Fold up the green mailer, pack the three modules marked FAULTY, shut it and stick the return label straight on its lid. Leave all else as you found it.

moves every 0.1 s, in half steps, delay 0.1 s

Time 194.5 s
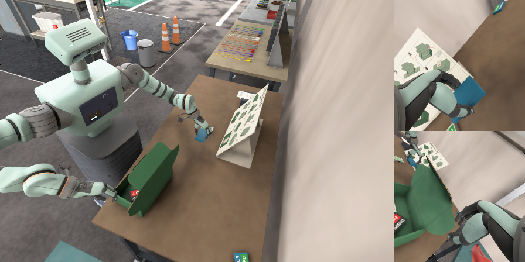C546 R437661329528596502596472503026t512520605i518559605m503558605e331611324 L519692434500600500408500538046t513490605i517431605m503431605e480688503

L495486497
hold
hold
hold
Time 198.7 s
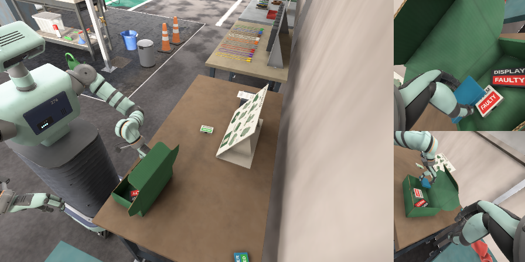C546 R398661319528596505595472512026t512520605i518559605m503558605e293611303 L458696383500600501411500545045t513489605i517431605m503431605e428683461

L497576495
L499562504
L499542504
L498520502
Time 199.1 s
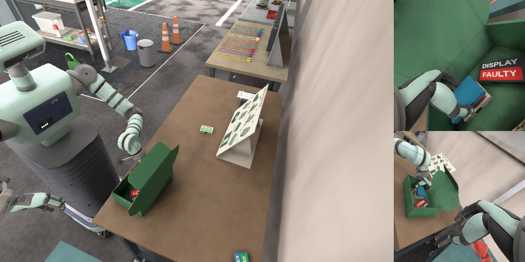C546 R398661319528596505595472512026t512520605i518559605m503558605e293611303 L458711381500600500411500546045t513489605i517431605m503431605e425687462

hold
hold
L499496504
hold
hold
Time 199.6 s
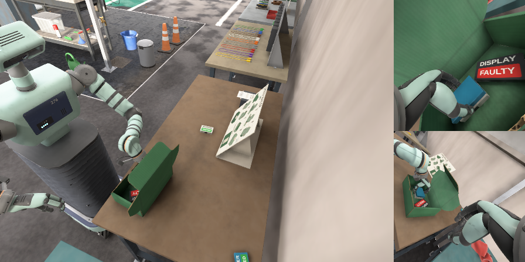C546 R398661319528596505595472512026t512520605i518559605m503558605e293611303 L458713380500600500411500546045t513489605i517431605m503431605e424688463

Lt501463488
L499494504
hold
L500496502
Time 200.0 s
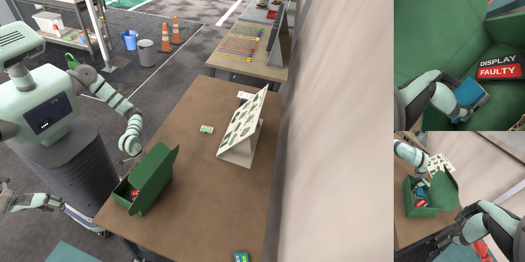C546 R398661319528596505595472512026t512520605i518559605m503558605e293611303 L458713381500600500411500546045t512489605i517431605m503431605e424688463

hold
hold
Le517484506
Le538458514
Le549442518
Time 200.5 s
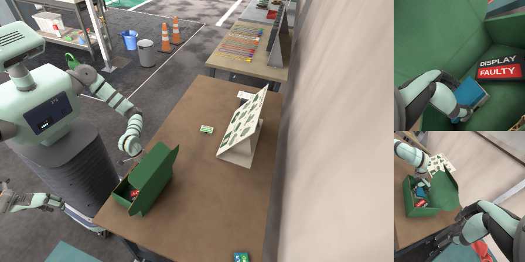C546 R398661319528596505595472512026t512520605i518559605m503558605e293611303 L458713380500600500411500546045t512489605i517431605m503431605e426687463

Le550434514
Le545430509
Le534440503
hold
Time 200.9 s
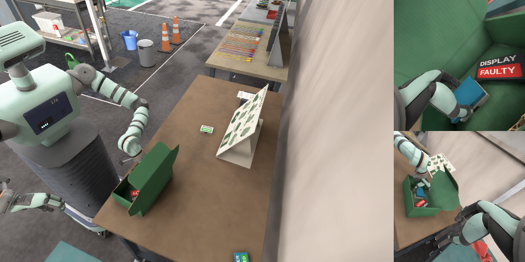C546 R398661319528596505595472512026t512520605i518559605m503558605e293611303 L458713381500600500411500546045t512489605i517431605m503431605e436673467

hold
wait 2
Rm500501500 Lt502465489i500523495
Rt500498500i500502500m500503500 Lt501482497i500511499m500507499
Lt501500500i500499500m500500501
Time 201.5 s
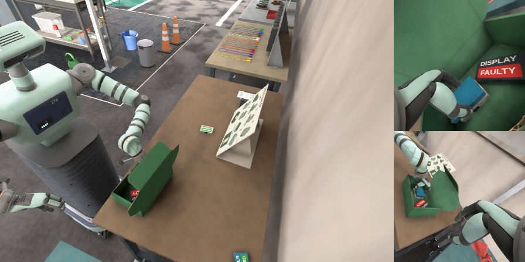C546 R398661319528596505595472512026t512520605i518559605m503558605e293611303 L458713381500600500411500546046t512489605i517431605m503431605e438670467

Ri500502500 Lt500501500m500499500
Lt500501500i500498500m500498500
L499498504t500501500i500498500m500498499
Lt500502500i500497500m500497500
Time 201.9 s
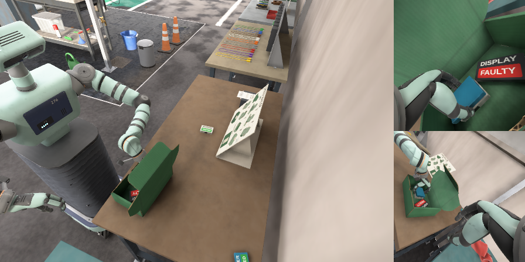C546 R398661319528596505595472512030t512518605i518561605m503561605e293611303 L458713381500600500411500546050t512492604i517429605m502429606e438670467

Lt500509500i500492500m500492500
Li500491500m501492500
Lt500506500i500495500m501495500
Lt500501500i501500500m501500500
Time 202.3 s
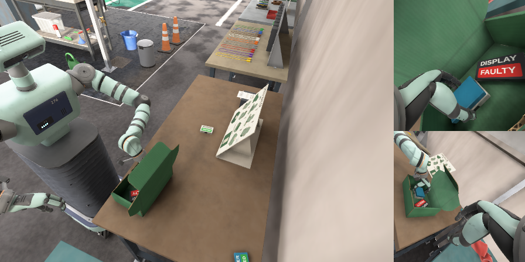C546 R398661319528596505595472512031t512518605i518561605m503561605e293611303 L458713381500600500411500546064t512499605i517422606m503422606e438670467

R516498499510506500500 L500472502m500501500
R546500495529514500500 L500436502i500501500
R567502491541520500500 L501412506e518454500
R571502490545524501500 L501404515
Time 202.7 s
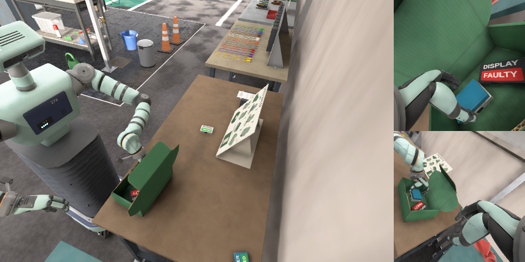C546 R403661319528595513596471505031t512518605i518561605m503561605e297611302 L458706381500600500411500546066t512500605i518422606m503422605e439667467

R571502492545524501500 L503406537491500504500
R569502493543522500500 L506416562477496512500
R569502493543524500500 L511422578466494516500
R569502493543524500500 L512428584462494517500
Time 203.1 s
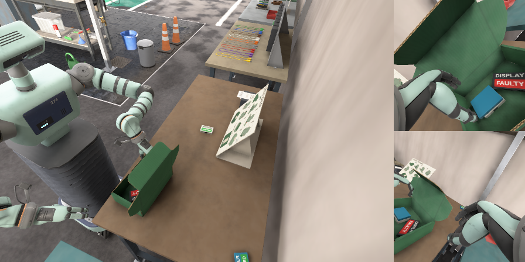C546 R419662317531587539595475479031t512518605i518561605m503561605e312611299 L459687388496600491411501545066t512500605i517422606m503422605e443658476

R569502491543524498500 L512432584460494518500
R569504489543524498500 L512432582460494518500
R569508493543524500500 L528438573460494518500
R567510499545524501500 L554450558460494518500
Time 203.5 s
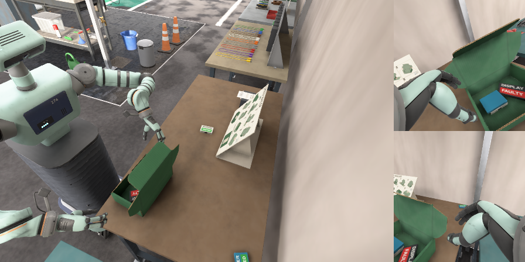C546 R435663315539570559589487457031t512518605i518561605m503561605e325618298 L461671405485591462409502540066t512500605i517422606m503422605e439655502

R559516512535518499500 L579470534460494518500
R544524525519512498500 L596488511458494516500e489548492
R526518524508506500500 L601502496458494516500e499558465
R510504512 L598508487460494516500e504552448
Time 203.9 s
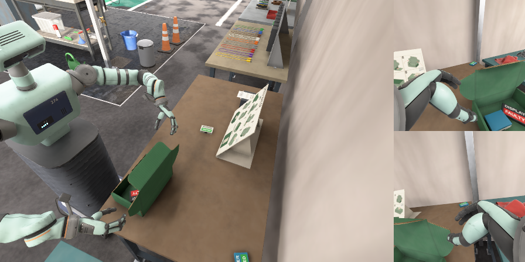C546 R448667318547554569583500444031t512518605i518561605m503561605e337624299 L477664411476573436407501536066t512500605i517422606m503422605e434659510

L572514476469494512500
L530522463482494507500
L503520466
L495508483498498500500
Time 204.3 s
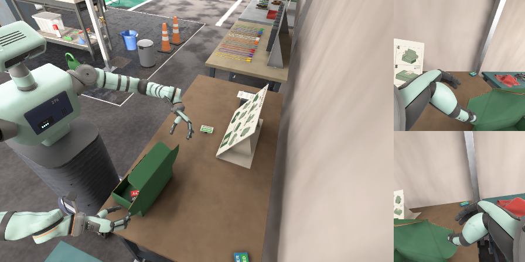C546 R450668320548554570582500443031t512518605i518561605m503561605e338624299 L493666406472554421406499533066t512500605i517422606m503422605e435668500

L498500498
hold
hold
hold
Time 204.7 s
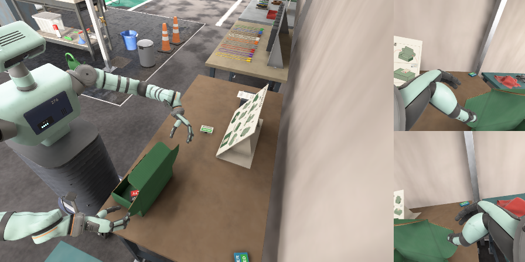C546 R449668320548553570582500443031t512518605i518561605m503561605e338624299 L493668404472553420405500532066t512500605i517422606m503422605e435669499

L496498499
hold
L496498499
hold
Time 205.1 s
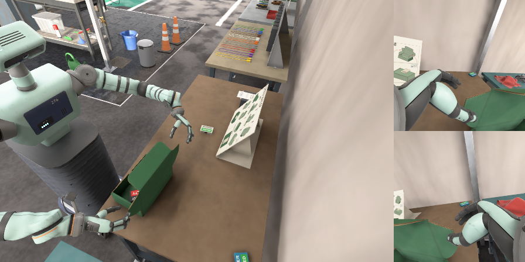C546 R449668319548553570582500443031t512518605i518561605m503561605e338624299 L492668403472553420405500532066t512500605i517422606m503422605e435669499

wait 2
Re498518498
Re495532495
Re495540495
R498498502e495550495
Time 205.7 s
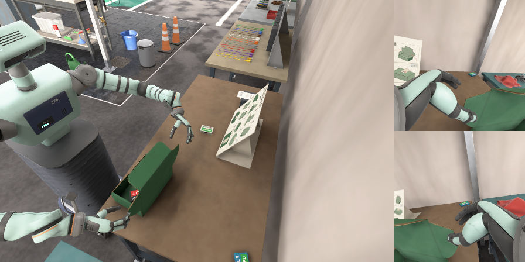C546 R449668320548554570582500443031t512518605i518561605m503561605e337627299 L492668403472553420405500532066t512500605i517422606m503422605e435669499

Re495556497
Re494564499
Re497570504
Re500578508
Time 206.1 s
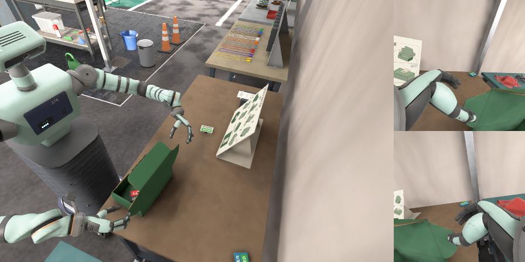C546 R449668319548554570582500443031t512518605i518561605m503561605e335638298 L492668403472553420405500532066t512500605i517422606m503422605e435669499

Re505580513
Re510586520
R499494504e514588529
Re521588539
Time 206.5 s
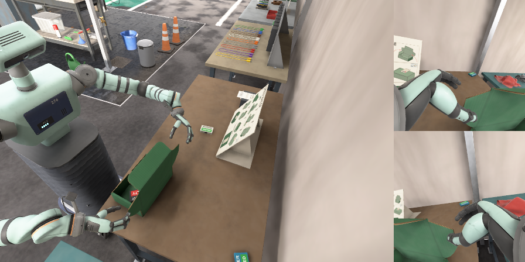C546 R449668320547554570582501443031t512518605i518561605m503561605e335655300 L492668403472553420405500532066t512500605i517422606m503422605e435669499

R498494502e529586547 L498496502
R498496500e525562540
Re515526519
hold
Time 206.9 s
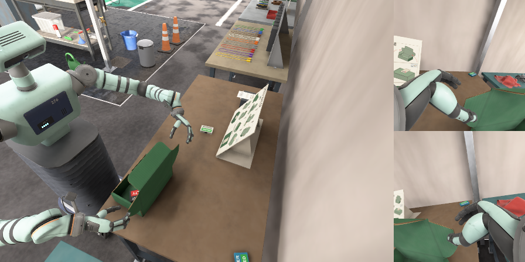C546 R449668319548554570582501443031t512518605i518561605m503561605e340672308 L492668403472553420405500532066t512500605i517422606m503422605e435669498

hold
R499498504t501502500i500499500m500499500 L496498497i500499500
R511510518t501506500i500495500m500495500 L492510480t501496500i500504500m500505500
R524522533 L487522463i500504500
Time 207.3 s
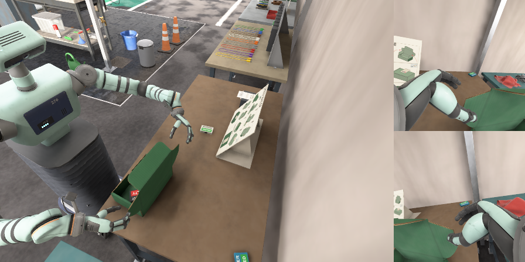C546 R449668320548554570582500443030t512518605i518561605m503561605e340673309 L492668403472553420405500532066t512500605i517421606m503422605e435669498

R525524536t500505500i500495500m500494500 L486524460t500496500m500505500
R520518533t500504500i500495500m500494500 L486520467t500496500i500504500m500505500
R512510523t500504500i500495500m500494500 L488512477t500496500m500505500
R504504513t500504500i500495500m500494500 L492504488t500496500i500504500m500505500
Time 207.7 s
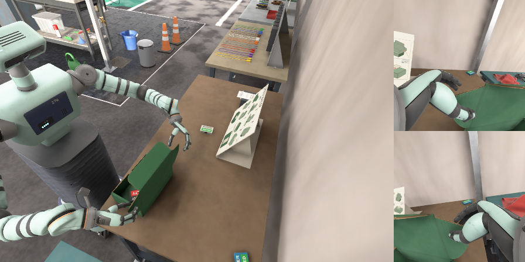C546 R455674327548554570582500443018t513524605i518555605m503554606e344676313 L490674395472553420405500533056t513496605i517426606m503428605e435672493

R499500506t500505500i500495500m500494500 Lt500496500i500504500m500505500
Rt500505500i500494500m500494500 L498498500t500496500i500504500m500505500
Rt500505500i500494500m500494500 Lt500496500i500504500m500505500
Rt500505500i500494500m500495500 Lt500496500i500504500m500505500
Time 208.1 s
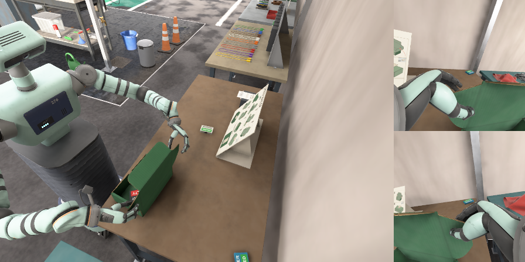C546 R456675328548554570582500443006t513529605i518549606m503547606e345677314 L489675393472553420405500532046t513491605i517431606m503434605e435673492

Ri500495500 Lt500496500i500505500m500505500
Rt500504498i499497498m500498498 Lt500496500i500505500m500505500
Rt500508496i499495497m500497497 Lt500496500i500506500m500506500
Rt501512495i499494496m500496497 Lt500496500i500506500m500506500
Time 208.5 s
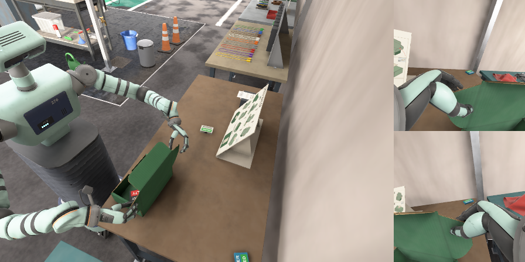C546 R456675328548553570582500443000t513531605i518544606m503544606e345677313 L489675393472553420405500532036t513486605i517436606m503440605e435673492

Ri500496498m500498499 Lt500495500i500506500m500506500
Lt500495500i500506500m500506500
R498496500500506500500 L496498501500492500500t500495500i500506500m500506500
R496496501500516500500i499495497m501497498 L494498501500484500500t500495500i500506500m500506500
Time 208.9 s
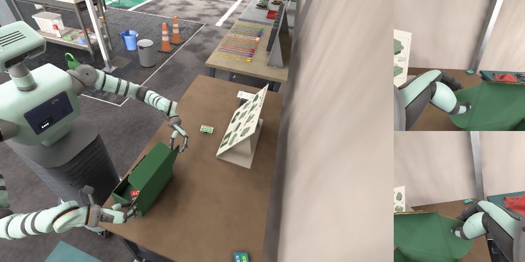C546 R456675328548554570582500443000t513532604i518544605m503544605e345677314 L489675393472553420405500532023t513481605i517443606m503447606e435673492

R493496503500524500500 L494496501500476500500t500495500i500506500m500506500
R493496505500528498500 L494494501500472500500t500495500i500507500m500506500
R495496505500526498500 L494496501500476500500t500494500i500507500m500506500
R495496503500524500500 L494496501500480500500t500494499i500507499m500501499
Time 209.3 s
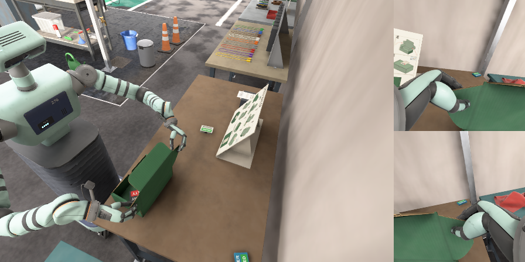C546 R455675328559553561572500431000t513533604i517544605m504545605e343680315 L489675393486553416401499516011t513476605i517451606m503454606e433676493

R495496505500522500500 L494496501500482498500t500494500i500506499
R495496505500522500500 L494498501500482498500t500495500
R493498507500526500500t502509497m500494498 L491498502500476500500t500498499m500503499
R490498510500534500500 L487496502500468500500t500494498i500505498m500505499
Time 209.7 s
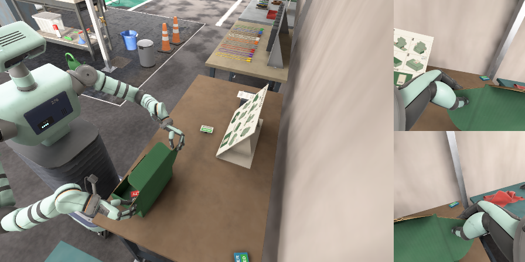C546 R455675329568553550559500419000t512533604i517544605m504546605e344684319 L489675393499553415400500502003t513471605i517457606m503455605e431680491

R490496510500536500500 L485496501500464500500t501490496i500508496m501506498
R492496511500536500500 L484496501500464500500t502489496
R491496515500536500500 L484496501500464500500i499505498
R489496516500536500500t503509497m500492496 L482496498500462498500
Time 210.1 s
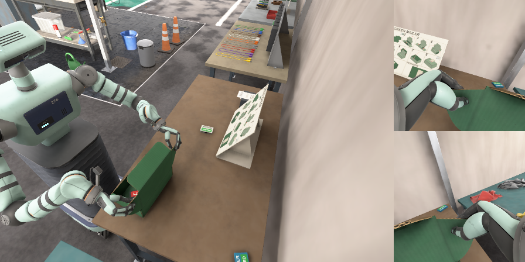C546 R453674330579553531536500407000t512533604i517544605m503546606e347691328 L487675394520553418403499476000t512471604i518459604m504456606e427687484

R488496518498536500500 L478494498500464498500
R489496522498534500500 L476494495500468500500
R493496527500530500500e528508553 L475496493500470500500e478516445
R494496529500526500500 L474496489500472500500e478512447
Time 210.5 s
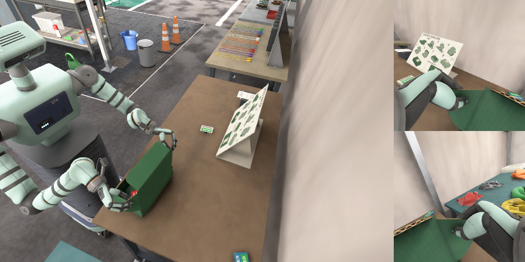C546 R451674332584553508510500400000t511533604i517544605m502546606e353696340 L484674394541553426412500452000t512470604i517458605m504456606e421693473

R498496530500520500500 L475494485500480500500
R500498531500512500500 L473496480500488500500t503493498m500506497
R500498531 L473498480i500507497
R496500530 L473500484t503493498
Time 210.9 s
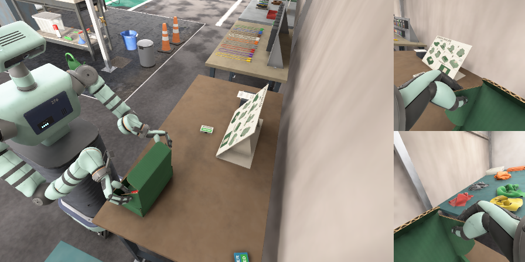C546 R450674337585553495494500400000t513534604i517545605m502544605e357697350 L479674393552553433422499438000t513468603i517457605m504457605e416695463

R483506533m501496498 L462506494m500503499
R472514539 L451512500i499506497
R470518539e479518514 L453516503500502498500e477518512
R473522533 L459520502e482516517
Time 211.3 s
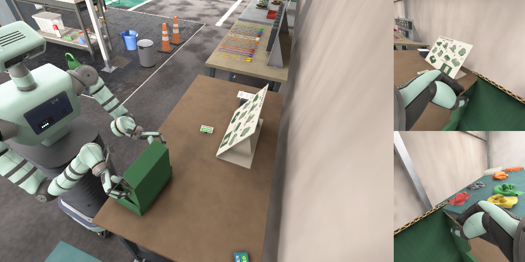C546 R447675343585552493493499400000t514533604i517547605m503545605e355699355 L472675392553553434422500437000t515469604i518456606m504457605e411699462

R476526528502498500500 L464524505e480516518
R477532524502496500500t500507498m501493497 L468530508500504502500t500493498m500505497e477518524
R473538521502496500500 L467538510498504502500e478520530
R474544519502496500500 L469544510e474520536
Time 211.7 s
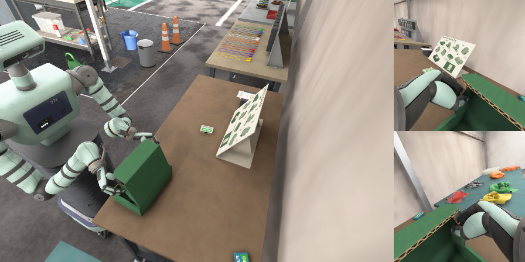C546 R440680348586551493492499400001t514534604i518549606m503546606e349703356 L464680395555551434423500437001t515469604i518453606m504456606e406702466

R476550516500492500500 L473550511500508502500e466522538
R479556512500486500500 L477556512500512502500e457522542
R482558507502480500500 L484556509500520500500e469516555
R487552504502474502500e445504458 L491552506500524500500
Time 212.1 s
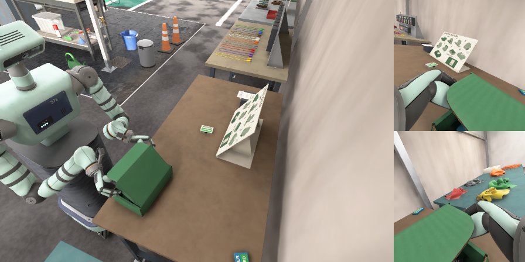C546 R434690350587550496495499400001t514533604i517548606m503545606e338707353 L458690398552550431420500439001t515469604i518454606m504457605e399707475

R493534505502480502500t499509497i500490497 L493534503502518502500
L496512499502510502500
hold
hold
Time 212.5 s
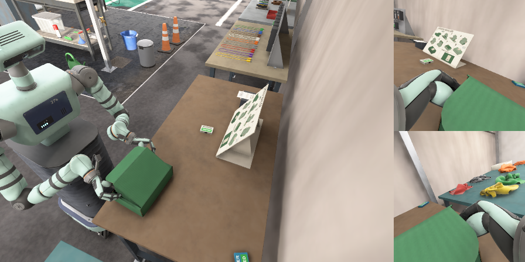C546 R432697351587549505506499400003t513531605i518549606m503545606e330708348 L457697400545549426415500448003t514471604i518454606m504457605e398708484

Rt500508498i499492498m500495498 Lt500493498i499508498m500503499
Rt500503499i499497499m500498499 Lt500498499i500503499m500501499
Rt500499500i500501500m500501500 Lt500501500i500500499m500499500
Rt500499500i500501500m500502500 Lt500501500i500499499
Rt500498500i500502500m500502500 Lt500502500i500498500m500497500
Rt500498500i500502500m500503500 Lt500502500i500498500m500497500
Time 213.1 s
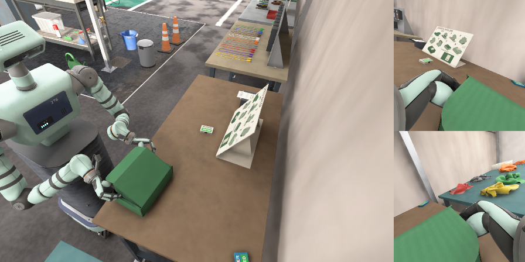C546 R432697351587550505506500400007t513529605i519551607m503546606e330708348 L457697400545550425414500449006t514473604i518452606m504456605e398708484

Rt500494500i500505499m500507500 Lt500506500i500493500m500492500
Rt500489500i499510498m500512500 Lt499511500i500487499m500486500
Rt500485499i499515497m500515499 Lt499515500i500481498m500482500
Rt500483499i499519497m500517499 Lt499517500i499479498m500480500
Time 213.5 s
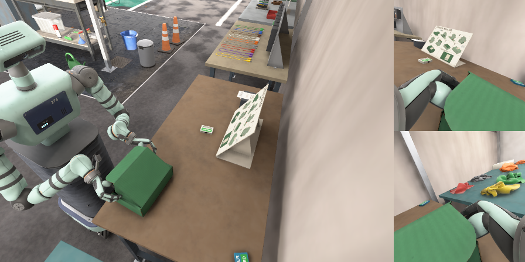C546 R432697351586550506507500400019t513524605i518557606m503554606e330708348 L457697399544550425414500449019t514478604i518445606m504448605e398708484

Rt500482500i500516500m500517500 Lt500517500i499484500m500482500
Rt500481500i500514501m500518500 L498498502t500510500i500492501
Rt500483500i500514501m500518500 Lt500504500i500498501
Rt500487499i500511500m500515500
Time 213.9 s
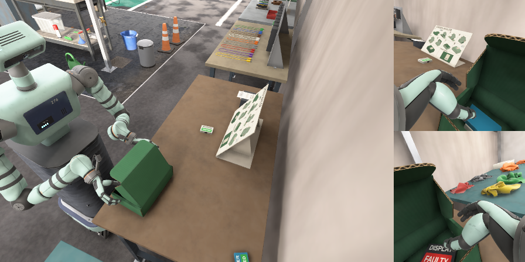C546 R432697351586550507508500400061t513503605i518578605m503575606e330708348 L457697399544550425414500450060t513497605i518423605m504426605e398708484

Ri500507499
Rt500497499
hold
hold
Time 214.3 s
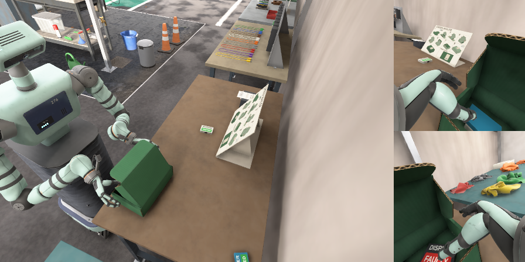C546 R432697351586550507508500400081t513490603i518589604m503589606e330708348 L457697399544550425414500450061t513497605i518424605m504424605e398708484

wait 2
R494498501 L497496504
R478496500 L488494518
R460490496500498502500 L479494535500502498500
R444478487498492508500 L478492547507512493500
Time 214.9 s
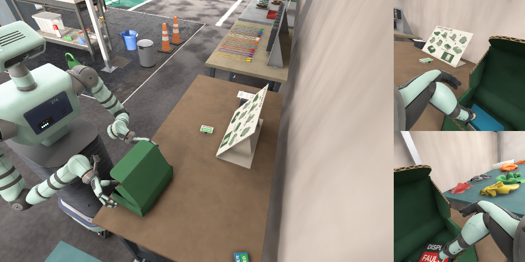C546 R429697351586550507508500400081t513490603i518589604m503589606e328709348 L456697402543550425414500450061t513497605i518424605m504424605e397708486

R440464474495482513500e461490460 L485492552515524489500
R459442459494474519500e489476441 L507492548517534485500
R486422448493470525500e531466439 L529494540522540484500
R511412457493468527500e571460449 L543494531524542482500
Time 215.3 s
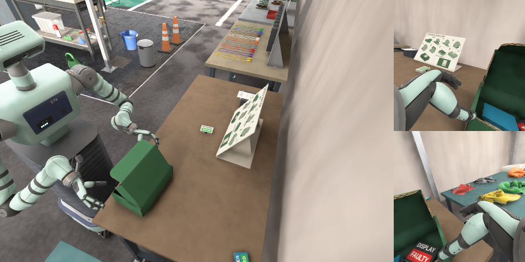C546 R419688344578561518523499403081t513490603i518589604m503589606e322707340 L455696412533555423406513469061t513497605i518424605m504424605e400702504

R527408475493466527500e602452461 L550496524522542482500
R541410498493466525500e619442475 L552496517522542482500
R553414519493466525500e625430486 L553496509522542482500
R560428538493466525500e619422497 L551498498522540482500
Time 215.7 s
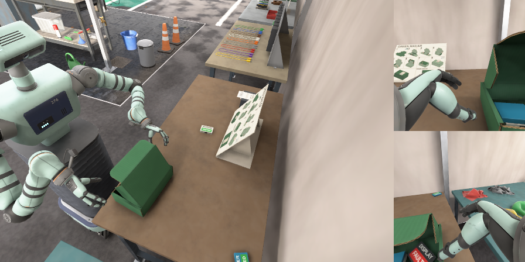C546 R426669341557576531547500412081t513490603i518589604m503589606e342696331 L465696417517565426404529504061t513497605i518424605m504424605e415680521

R563446553493466527500 L551500488522540482500
R560474569493468527500 L549500479522542482500
R554498578493468525500 L546502475522542482500
R551514584493466523500 L544504472524542482500
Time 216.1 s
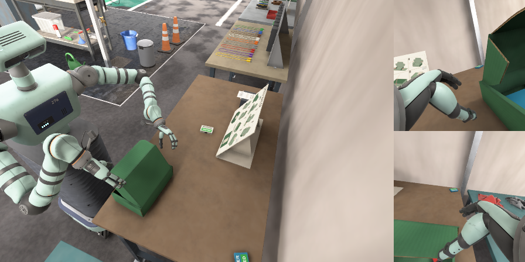C546 R439661354531587537567508426081t513490603i518589604m503589606e365679332 L477697414505575434416538538061t513497605i518424605m504424605e427662520

R548520585495466525500 L543502470524542482500
R548522585495468525500e549452538 L542502466522540482500
R547522583495468524500e545444531 L534506462522540482500
R539518571496472520500e538442522 L525508456524540480500
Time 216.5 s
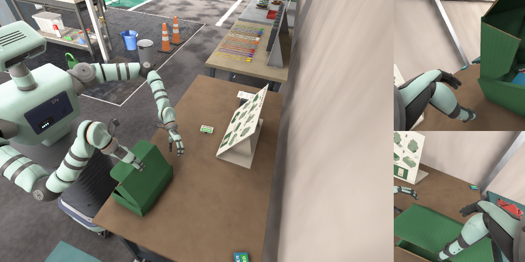C546 R450665372503593537581519445081t513490603i518589604m503589606e377669340 L487700407497585447438540568061t513497605i518424605m504424605e440642506

R528516553497480516500e529448516 L516510452524540480500
R514508529498490508500e515470509 L506512448524542480500
L498514447524540480500
L488516449524540480500
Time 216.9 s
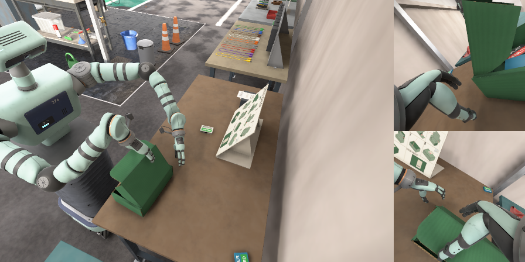C546 R456668382489593534585526455081t513490603i518589604m503589606e384658344 L491703397496593464469533589061t513497605i518424605m504424605e446630483

L479516451522538482500
L468518457517526487500
L462518464509514494500
L473508480
